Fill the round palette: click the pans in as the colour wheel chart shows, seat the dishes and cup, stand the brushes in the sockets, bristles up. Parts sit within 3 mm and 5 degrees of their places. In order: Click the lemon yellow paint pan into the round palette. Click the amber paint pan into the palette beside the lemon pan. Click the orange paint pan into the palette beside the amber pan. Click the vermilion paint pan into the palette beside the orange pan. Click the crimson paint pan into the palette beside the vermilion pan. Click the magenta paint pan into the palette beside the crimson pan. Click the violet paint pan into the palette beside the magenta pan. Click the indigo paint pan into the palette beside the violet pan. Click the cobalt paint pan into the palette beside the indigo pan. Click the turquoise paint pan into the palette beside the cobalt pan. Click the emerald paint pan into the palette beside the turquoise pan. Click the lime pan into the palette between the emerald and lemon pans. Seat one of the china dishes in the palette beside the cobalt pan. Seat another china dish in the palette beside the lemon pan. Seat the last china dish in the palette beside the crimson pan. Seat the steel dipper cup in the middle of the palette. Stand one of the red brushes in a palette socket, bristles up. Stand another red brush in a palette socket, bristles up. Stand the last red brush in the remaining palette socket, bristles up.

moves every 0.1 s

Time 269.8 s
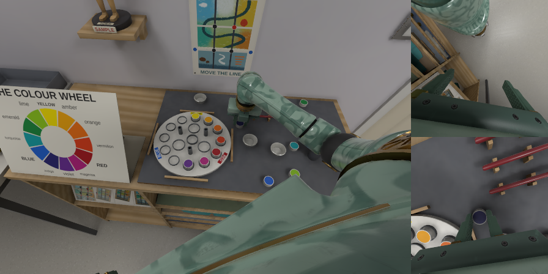C556 R535647367503599517599500483030e581597303 L419685233497600509423503436110e447608165 E470555

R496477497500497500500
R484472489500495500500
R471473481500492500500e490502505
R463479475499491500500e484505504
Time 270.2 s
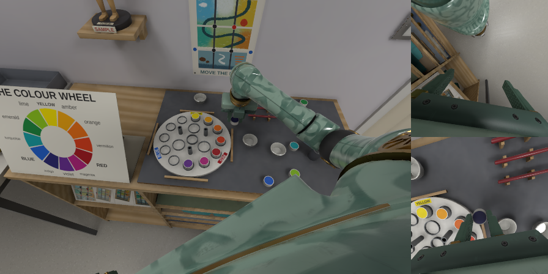C556 R526635361501598518600500493031e580596305 L419685233497600509423503436110e447608165 E470555

R460485474499491500500e481505505
R458489472500490500500e477506504
R457492472500491500500e475506503
R457494472499491500500e473506502
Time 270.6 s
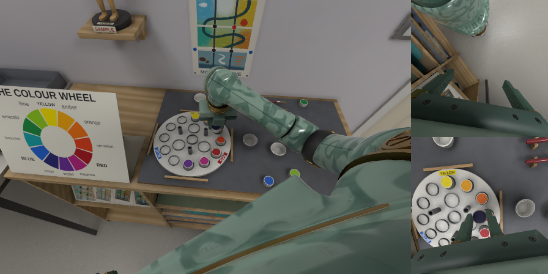C556 R508631349500598518600499507030e571598307 L419685233497600509423503436110e447608165 E470555

R458496472499490501500e471506501
R457498471500490501500e470507499
R457499472500491500500e468506497
R457501472500491500500e466505495
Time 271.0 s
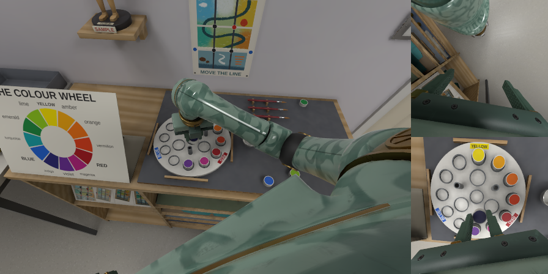C556 R489631336497599517598499521030e557601307 L419685233497600509423503436110e447608165 E470555

R458504472500491501500e468505493
R463510474500491501500e472506490
R470514479500492501500
R482517488
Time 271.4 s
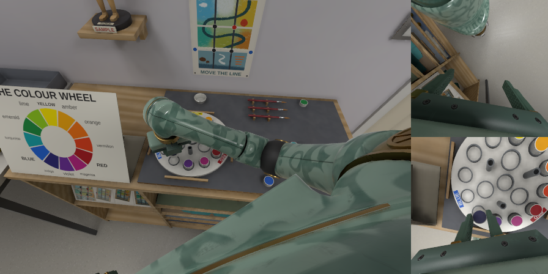C556 R473636326495599516594500533030e544603303 L419685233497600509423503436110e447608165 E470555

R495516496
R501511500
R501506501
R500503500
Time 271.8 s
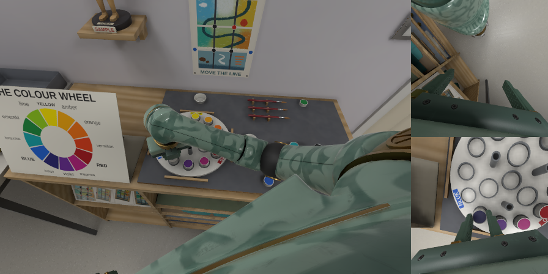C556 R473641326494599516594500533030e544604302 L419685233497600509423503436110e447608165 E470555

hold
hold
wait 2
R502504499
R502508499
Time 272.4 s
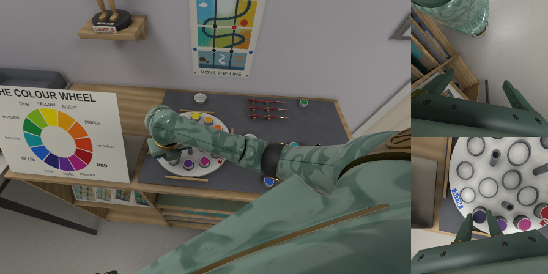C556 R473642326494598516594500533030e545604301 L419685233497600509423504436110e447608165 E470555

R501508499
R501507499
R500508500
R500508500
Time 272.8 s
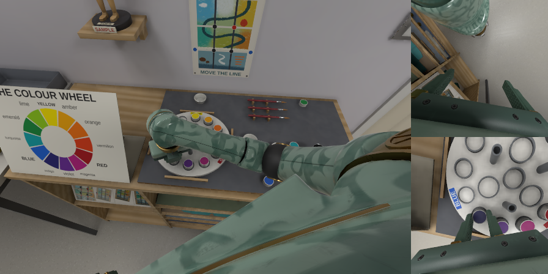C556 R473644326494598517594500533030e545605301 L419685233497600509423504436110e446608165 E470555

R500511500
R501512500
R501511499
R501509499
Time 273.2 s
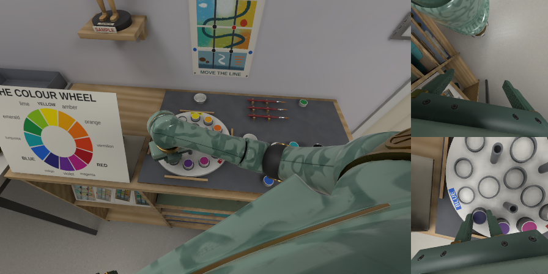C556 R473645326494598517594500533030e546605301 L419685233497600509423504436110e446608165 E470555

R501503499
R501497500
R501496500
hold
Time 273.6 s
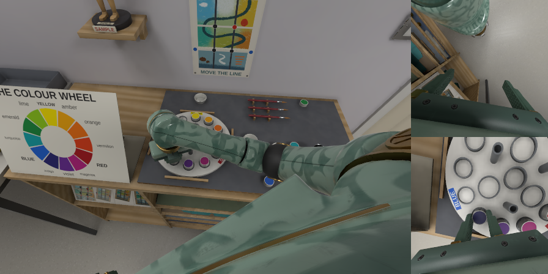C556 R473645326494599516594501533030e546605301 L419685233497600509423504436110e447608165 E470555

R501496500
hold
hold
hold
R501498500500500499512
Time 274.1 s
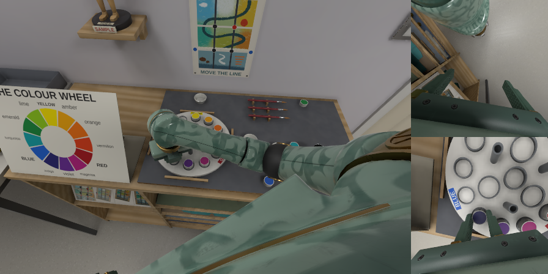C556 R473645326493599516594501533030e546604301 L419685233497600509423504436110e447608165 E470555

hold
hold
R500500499
hold
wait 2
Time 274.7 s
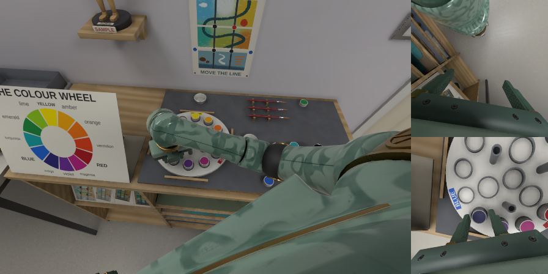C556 R474644326494599516594500533042e546604301 L419685233497600509423504436110e447608165 E470555

R502488499
R507476498499499499500e500500501
R523473494497499499500e513499504
R539476490495499498500e534489518
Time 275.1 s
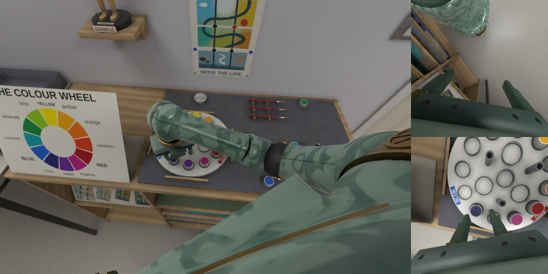C556 R478636324495599514594500534042e549604302 L419685233497600509423504436110e447608165 E470555

R549482489494499497500e548477529
R553488488493499497508e552477522
R553492486493499497500e551482509
R553494486493499497500e551483500
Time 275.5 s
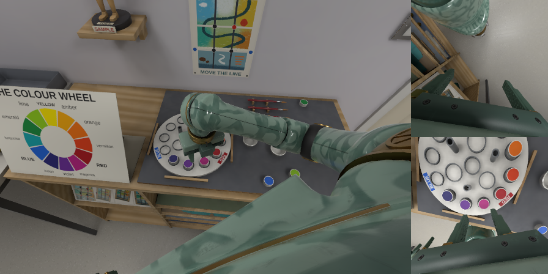C556 R500630319498600505594500535050e570596310 L419685233497600509423504436110e447608165 E470555

R554496486493499497500e552482494
R555498486493499497500e552481489
R554500487494499497500e551478485
R554501487494499497500e550474481
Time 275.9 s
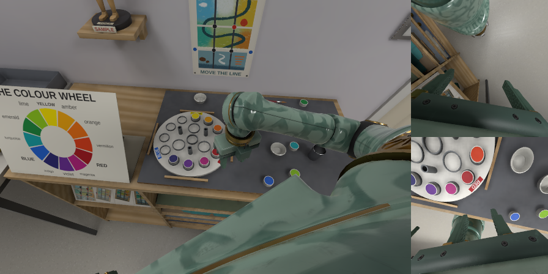C556 R524629313501600496593501537050e593587305 L419685233497600509423504436110e446608165 E470555

R555503486493500496500e549469478
R554506486493500497500
R549512487494499497500
R541518490495498497500
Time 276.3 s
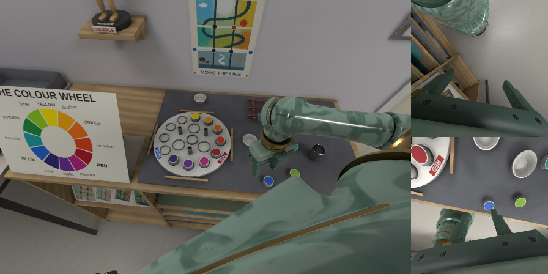C556 R546632307505599487593501537050e613573295 L419685233497600509423504436110e446608165 E470555

R524519495
R508518498
R501513499
R500508500
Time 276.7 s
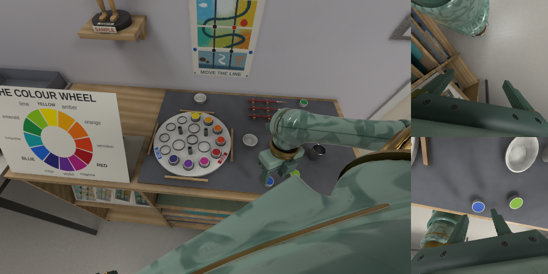C556 R553640306506599484592500539050e616572290 L419685233497600509423504436110e446608165 E470555

hold
hold
hold
hold
hold
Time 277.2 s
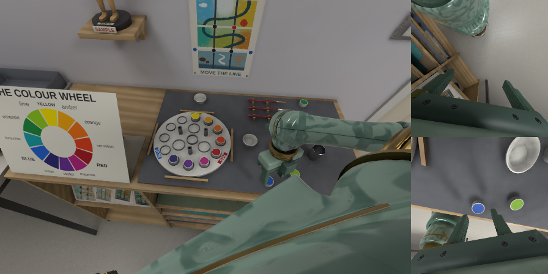C556 R553641306507599484592500539050e616573290 L419685233497600509423504436110e446608165 E470555

R498507500
R497513500e495516492
R498513501
R499511500
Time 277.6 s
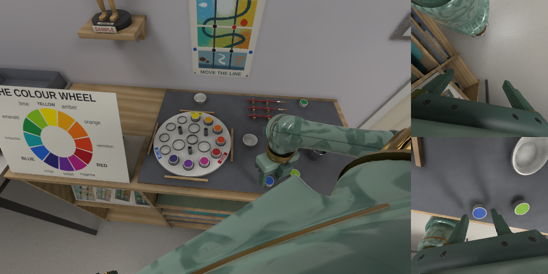C556 R552645306507598484592500539050e614577288 L419685233497600509423504436110e447608165 E470555

R500508500
R500505500
R500502500
hold
R500500500
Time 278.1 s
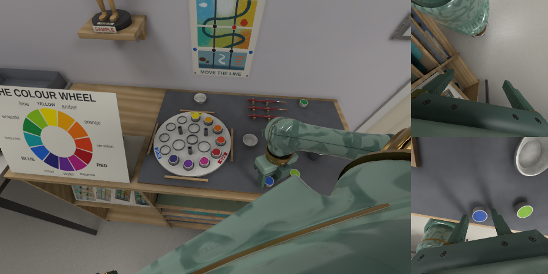C556 R552648306507599484592500539050e614579287 L419685233497600509423504436110e447608165 E470555

R500500500500501500460
R500500500500501500460
R500500500500500500467
hold
hold
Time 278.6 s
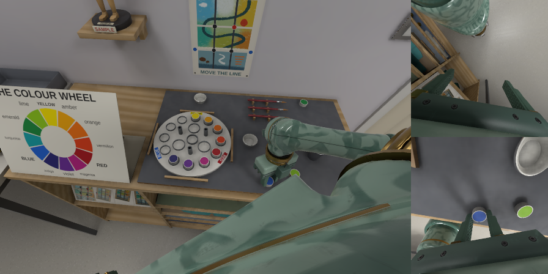C556 R552648306507599484592500538031e614579287 L419685233497600509423503436110e447608165 E470555

hold
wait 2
R498488500
R493476502
R479472507
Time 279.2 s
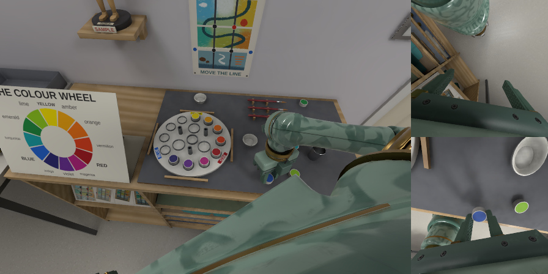C556 R549641307506599485593500538031e614576290 L419685233497600509423503436110e446608165 E470555

R463474513500501500500
R454480516e461525531
R451486517e455525530
R450489517500501500500e452519530
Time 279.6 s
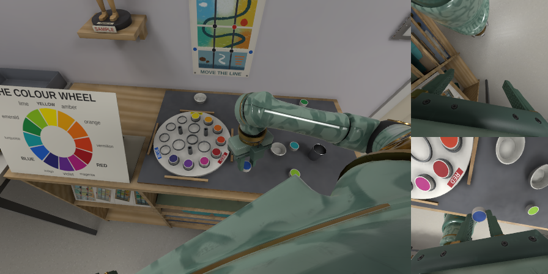C556 R530633314507598484593500537031e598585303 L419685233497600509423503436110e447608165 E470555

R450491517e451514528
R449493517500501501500e450510524
R449495518e450507520
R450496517501501501500e450505516
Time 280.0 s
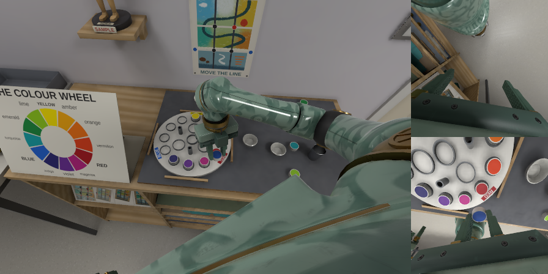C556 R507631322507598483594500535031e576589315 L419685233497600509423503436110e447608165 E470555

R450498517e450504512
R449499517500502501500e449503508
R449500517e448501503
R450502517501501501500e448500499
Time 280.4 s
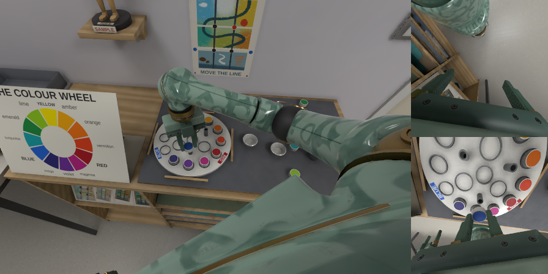C556 R484631329507598483594499533031e552590319 L419685233497600509423503436110e447608165 E470555

R450504517e447500494
R453508516501502501500
R458513514
R476517508
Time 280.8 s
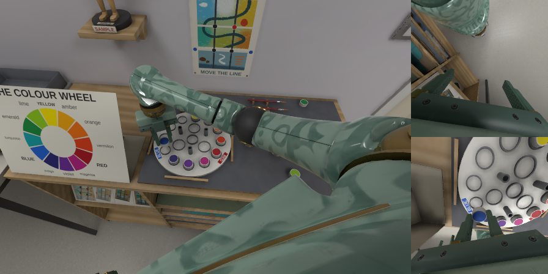C556 R465635336507598483595499532031e529588316 L419685233497600509423503436110e447608165 E470555

R493518502
R501515500
R502509500
R501504500
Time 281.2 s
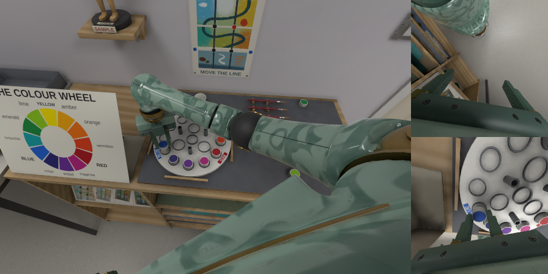C556 R465640336506598484595500532031e526589313 L419685233497600509423503436110e447608165 E470555

hold
hold
hold
hold
R501504499
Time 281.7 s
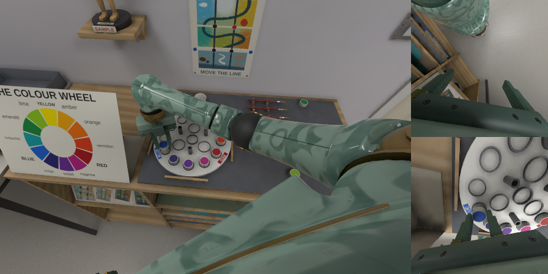C556 R465640336505599484595500532031e526590313 L419685233497600509423504436110e447608165 E470555

R501509498
R501509499
R500508500
R500507500
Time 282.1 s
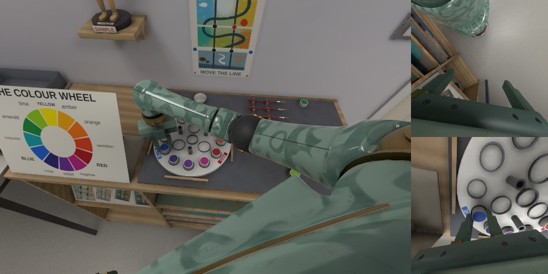C556 R465644336506598483595500532031e526591312 L419685233497600509423504436110e447608165 E470555

R501508500
R501509501
R501511500
R501511501
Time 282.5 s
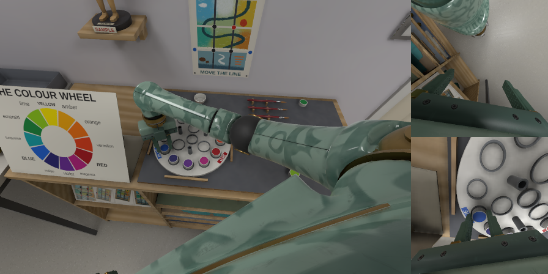C555 R465645336505598484595500532031e526591312 L419685234497600509423504436110e446608166 E470555

R501509501
R501501501
R501495500
R501494500
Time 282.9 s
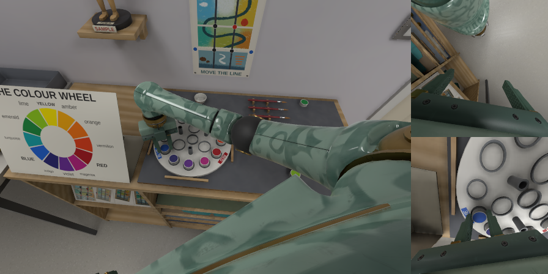C556 R465645335505598483595500532031e527591311 L419685233497600509423503436110e447608164 E470555

hold
hold
hold
R501497501501500499511
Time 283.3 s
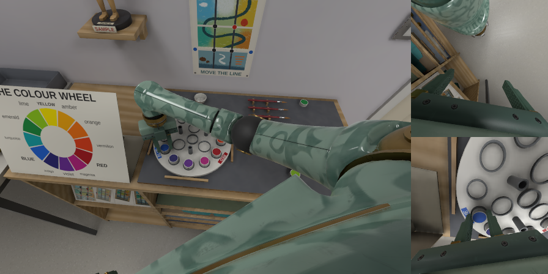C556 R465644335505598483595501532031e527591312 L419685233497600509423504436110e447608165 E470555

hold
hold
hold
hold
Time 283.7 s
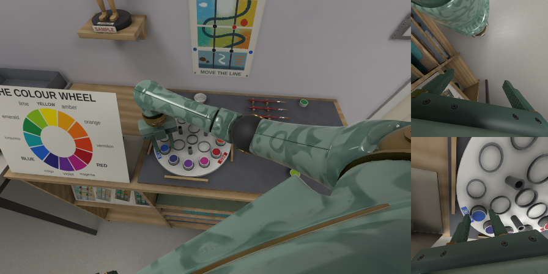C556 R465644336506599484595500532042e527591312 L419685233497600509423504436110e447608165 E470555

hold
R503488500500501501500
R508477500501503501500
R524476501502506501500
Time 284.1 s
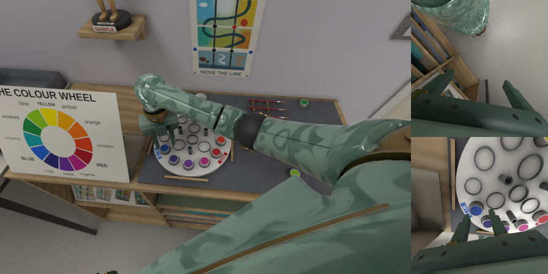C556 R468637336504599485596501529042e530591314 L419685233497600509423504436110e447608165 E470555

R541479502503509501500
R551485502503510500500e554504507
R553490502503510500508e555502503
R554492502504511500500e556499500
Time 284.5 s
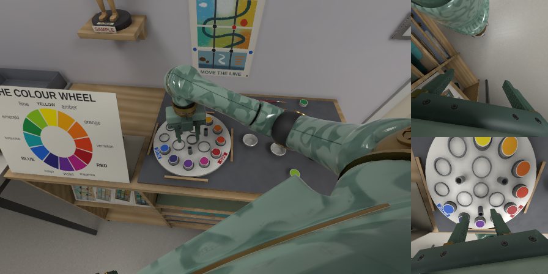C556 R490631337500600492599501514050e552592317 L419685233497600509423504436110e447608165 E470555

R554494502504511500500e555496497
R554496502503510499500e554494494
R555497502503510499500e552492490
R555497502503511499500
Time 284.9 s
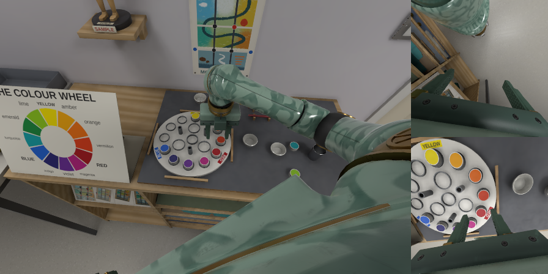C556 R513629338499600498600501498050e576590313 L419685233497600509423504436110e447608165 E470555

R554498502504511499500
R555499502504510499500
R555500502504510499500e548481477
R555501502504511499500e545478474
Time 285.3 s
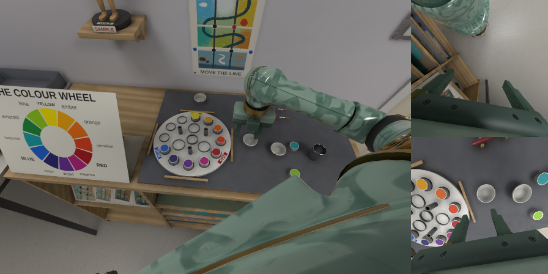C556 R537629339500600505598501481050e599583305 L419685233497600509423504436110e446608165 E470555

R555502502503511498500e542472475
R555502502503510498500e538469475
R554502502504510498500e533473471
R553504501504510498500e524486465
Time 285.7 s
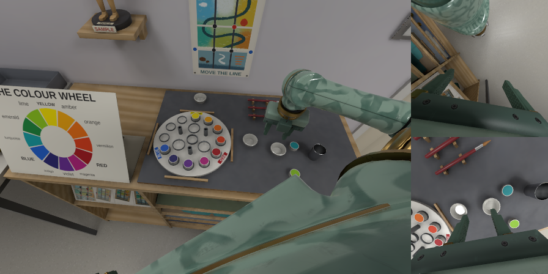C556 R561630340503599510594501466050e616570292 L419685233497600509423504436110e446608165 E470555

R554506501504511497500e516501459
R551512501504510497500
R545517501503509497500
R526520500502506498500
